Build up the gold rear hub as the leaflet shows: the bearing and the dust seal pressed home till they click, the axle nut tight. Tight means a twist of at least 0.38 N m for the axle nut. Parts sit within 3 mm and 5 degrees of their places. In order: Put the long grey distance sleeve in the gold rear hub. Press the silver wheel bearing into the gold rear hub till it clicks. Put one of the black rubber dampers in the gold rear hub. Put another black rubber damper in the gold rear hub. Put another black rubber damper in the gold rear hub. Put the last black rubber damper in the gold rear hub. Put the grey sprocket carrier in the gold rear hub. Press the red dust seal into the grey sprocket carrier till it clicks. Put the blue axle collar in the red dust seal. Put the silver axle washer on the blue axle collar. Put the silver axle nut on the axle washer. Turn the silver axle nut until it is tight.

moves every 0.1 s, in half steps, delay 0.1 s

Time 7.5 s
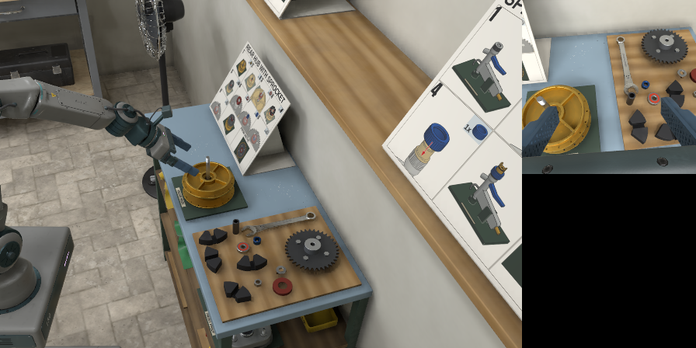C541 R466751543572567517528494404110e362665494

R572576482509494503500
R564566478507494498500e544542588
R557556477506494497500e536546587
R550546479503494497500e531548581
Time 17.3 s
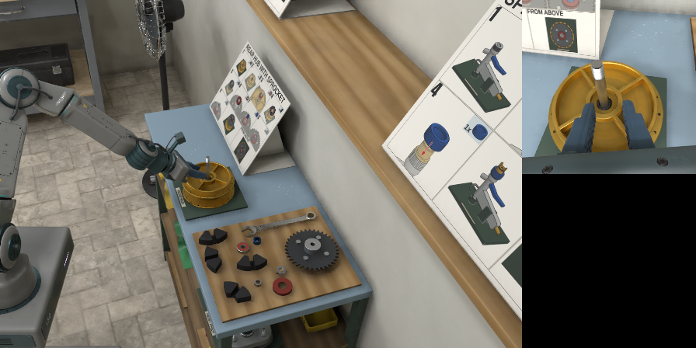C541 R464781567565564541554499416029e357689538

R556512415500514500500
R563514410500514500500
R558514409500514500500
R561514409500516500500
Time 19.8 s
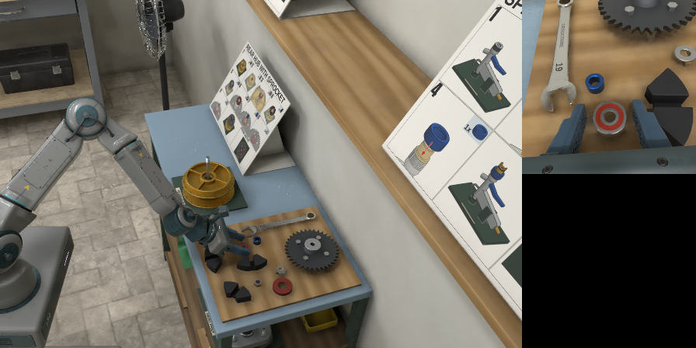C541 R499804516574564521528500404049e396711540

R500500500500500500460
R500500500500500500464
hold
R500496500
R499480501
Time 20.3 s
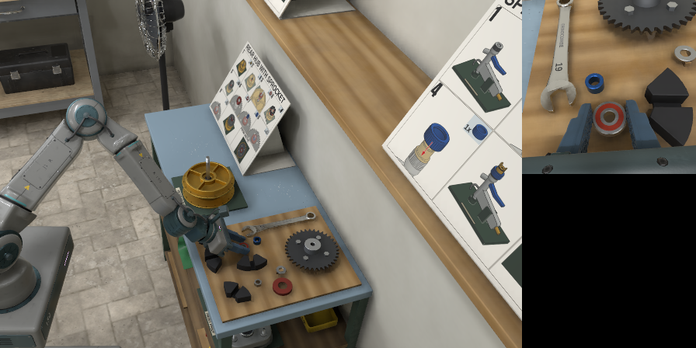C541 R499804516574564521528500404036e396711540

R496456504
R489432517501498499500
R481418534500494500500
R471422557500490500500
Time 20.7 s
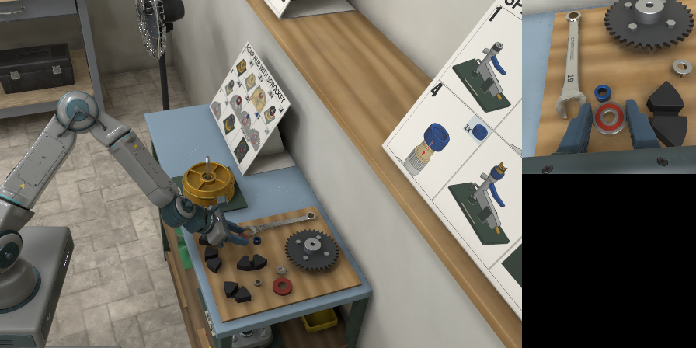C541 R497792520573564523530500405036e390701536

R463434575500490500500
R456448588500488500500
R456452593500488500500e436462492
R456454590500488500500
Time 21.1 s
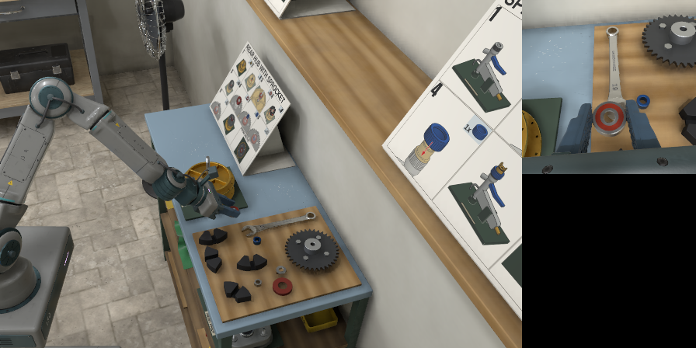C541 R489780537571564529537500407036e377690533

R456454593500486500500
R455452592500486500500
R456454590501486499500
R455454592501488499500
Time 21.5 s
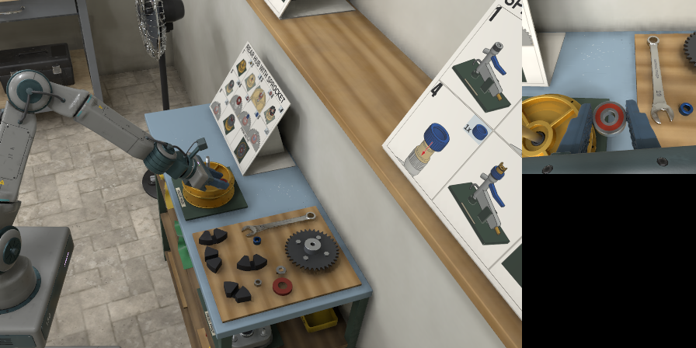C541 R480770556569564535546500411036e367683528

R456456593500488500500
R457462589500488500500
R463474577500488500500e492486482
R475500553501490501500
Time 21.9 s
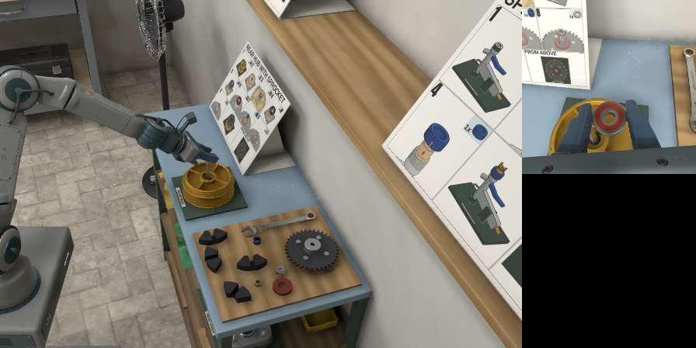C541 R472763574566564541553499415036e364678522

R487522526
R497522506
hold
hold
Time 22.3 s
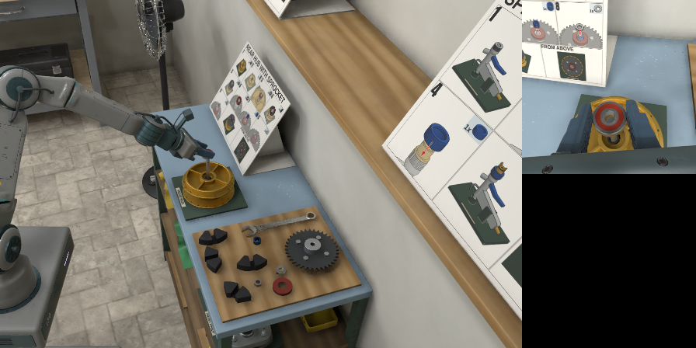C541 R470766577564564542555500416036e362680526

hold
R500508500
R500516500499500499500
R500522500
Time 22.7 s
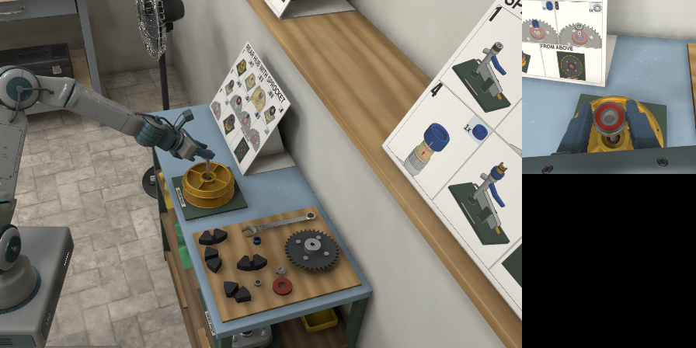C541 R470768577565564542555500416036e362681528

R500526500
R500544497
R500560497
R499570499
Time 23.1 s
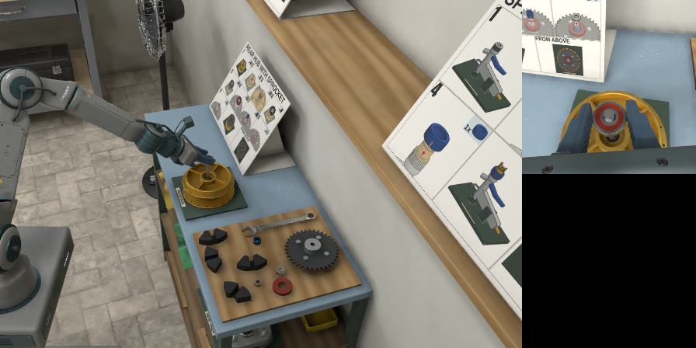C541 R470776577565563542555500417036e361688537

R499568499
R499554499
R500536497
R500514497
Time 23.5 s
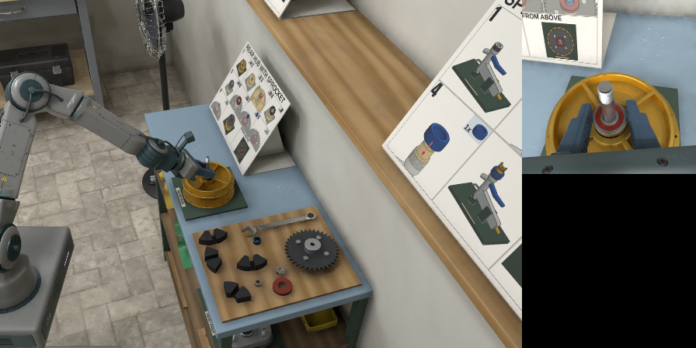C541 R470787577565564542555499416036e361698545

hold
R499500499
hold
R499500499500500500514
R499500499500500500507
hold
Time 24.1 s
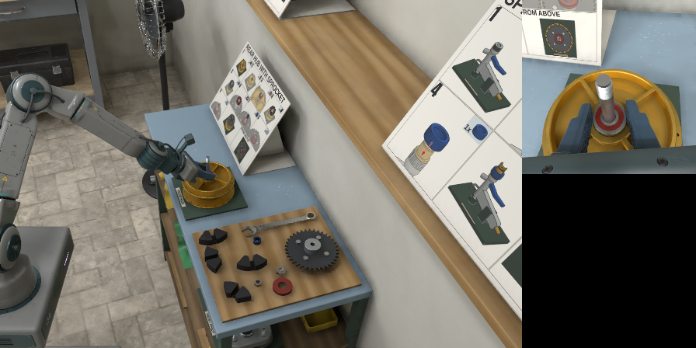C541 R470788576565564542555499416045e361698546

hold
R500498500
R500492500
R500486500
R501488499
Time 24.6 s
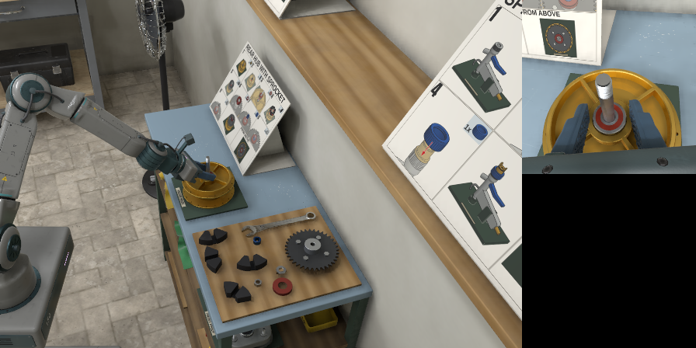C541 R470787577565564542555499416043e361697545

hold
hold
R500500500500500500476
hold
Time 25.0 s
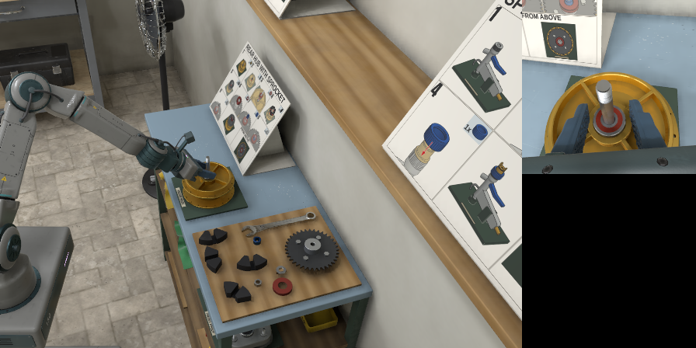C541 R470786576565564542555499416043e361696545

hold
hold
hold
R499506499
R500512500
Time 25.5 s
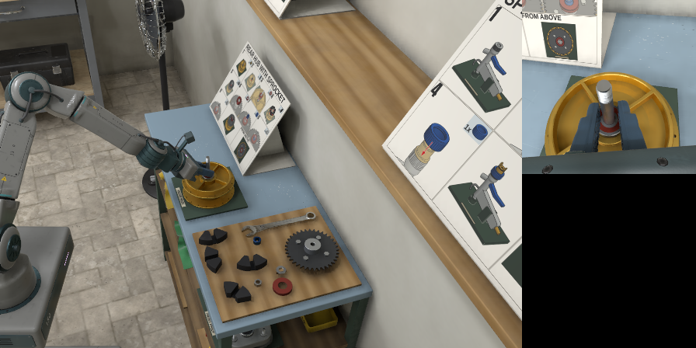C541 R470786576565564542555499416019e361697545

R500516500
R500516500
hold
hold
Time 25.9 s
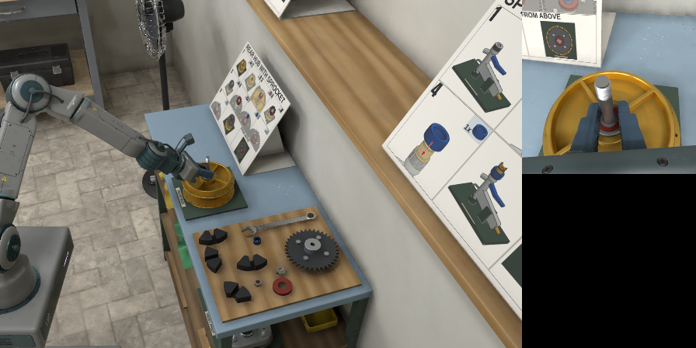C541 R470787576565562543555500416019e360699546

R497506500497500503515
R499498499
R500492497
R501486499
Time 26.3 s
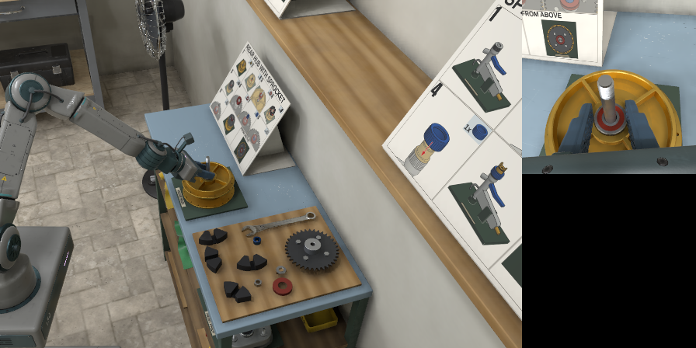C541 R470787576565563542555500416034e361697545

R500488500
hold
hold
hold
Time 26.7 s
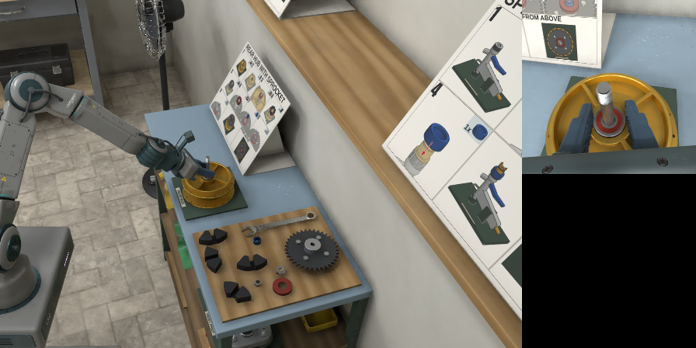C541 R470785576565564542555499416034e361695544

R484488491
R471476478
R461466460500498500500
R467472447
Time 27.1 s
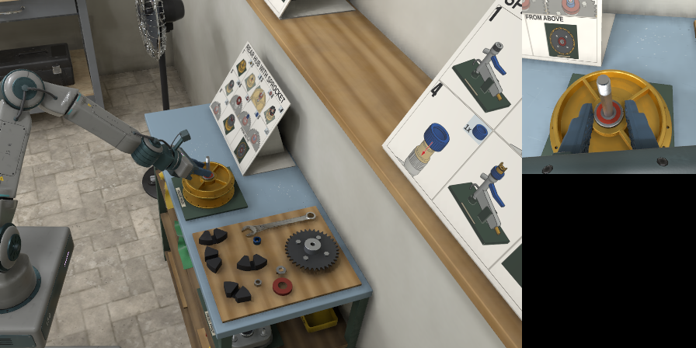C541 R466781572565564542555499417034e357691540

R494492428499494501500
R522512413499490501522
R540526403497488503500
R544528401497488503500e575516496
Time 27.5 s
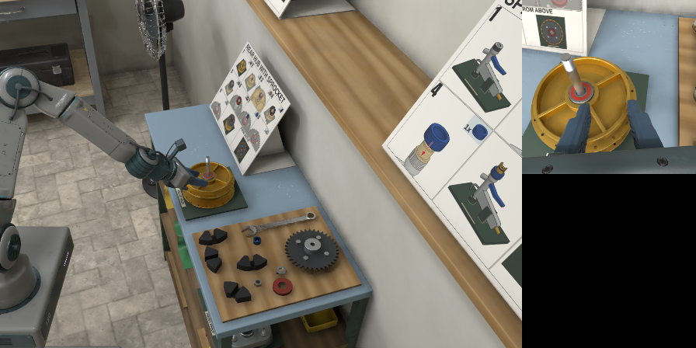C541 R468782556561565545560499420056e363688536

R542528400499488501500e582520495
R542528400499488501500e586524490
R541528404499488504500e587524483
R537526411497490503500e583526482
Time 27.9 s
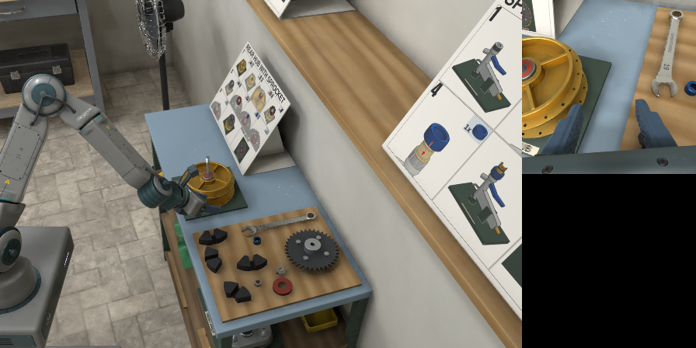C541 R476787536556566550566499425056e380693534

R526528437499492501500
R515528464
R505520489
hold
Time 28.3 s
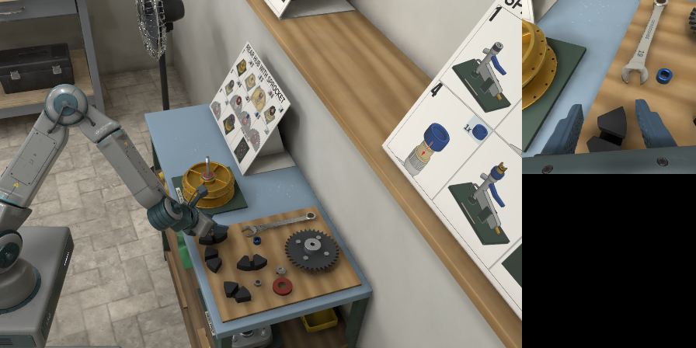C541 R480793527554567551569500428056e390697533

hold
hold
R504516504
R507532507500498500500
R509540505
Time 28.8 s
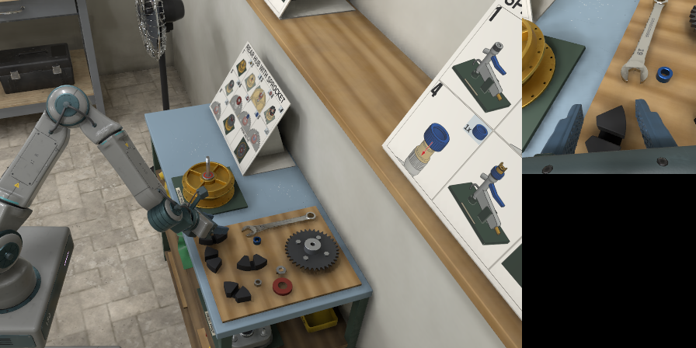C541 R480795527554567551569500428056e391700534

R506534503
R500520500
hold
hold
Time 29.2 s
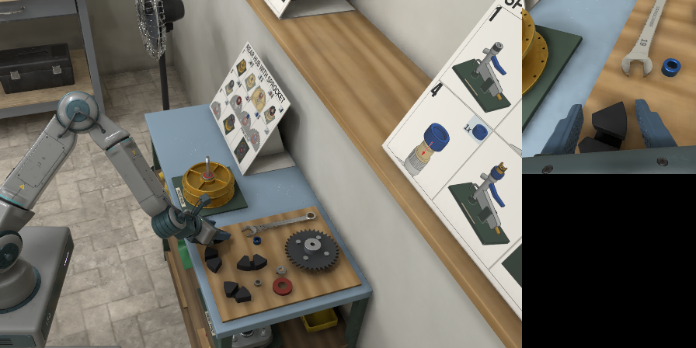C541 R481801528554567552570500428056e394703535

hold
R500500500500500500460
R500500500500500500460
R500498500500500500460
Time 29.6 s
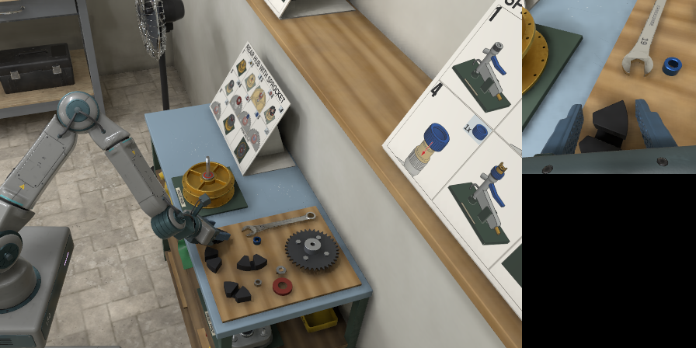C541 R481801528554567552570500428039e394703535

R500500500500500500490
R500496500500500500490
R500478500500500500490
R500452506e473470491
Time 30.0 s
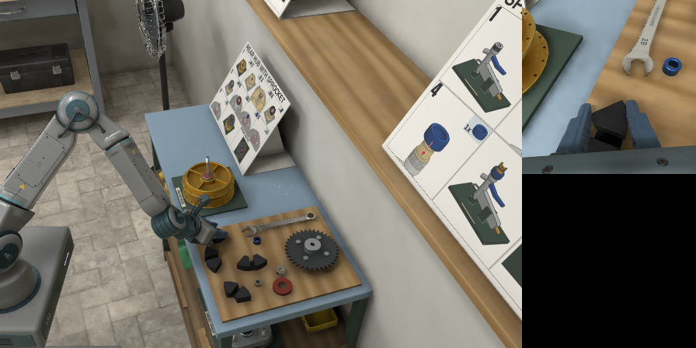C541 R481799528554567552570500428036e393702535

R498428526e453454489
R496418551e439448489
R494428579e435454496
R492446599e439472506
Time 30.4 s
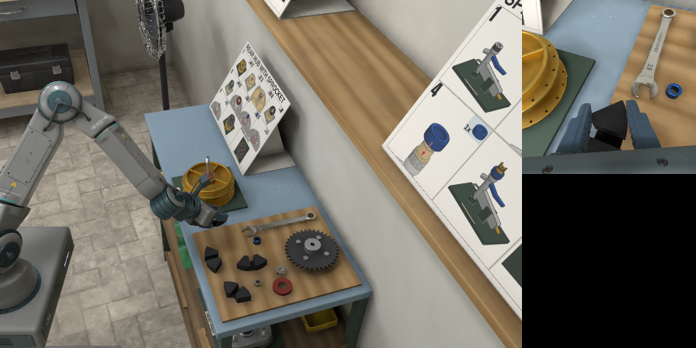C541 R480784537553567552570500428036e382693533

R493458609e445484511
R492462611e452492513
R492468605e461498515
R493480598
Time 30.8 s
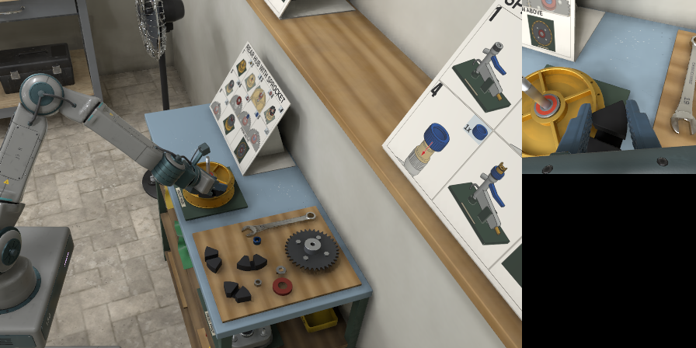C541 R479777560553567552570499428036e372690535

R495504567
R497524533
R499524507
hold
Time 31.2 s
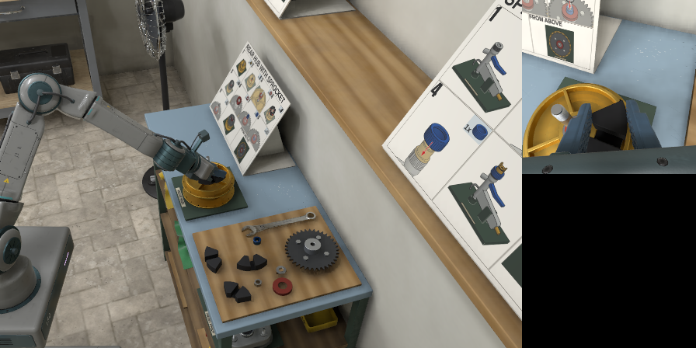C541 R478780569553567552570499428036e371693539

hold
hold
hold
R501510499501502501500
R501518499
